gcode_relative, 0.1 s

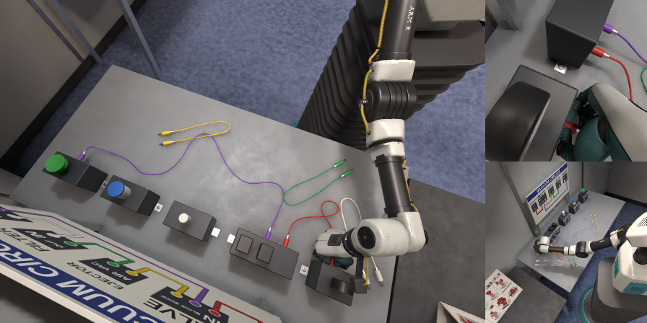R 626 -288 30, 47 31 -83, -37 -78 -50, 1, tips 16 35 105, 19 56 108, 7 46 62, -10 43 55, -22 42 50. Base. Camera 567 -541 718, -35 2 -94, 3 100 0

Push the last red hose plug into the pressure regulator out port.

G91 G1 X-1.5 Y0.7 Z-0.7 A0.0 B0.0 C0.0 S0.0
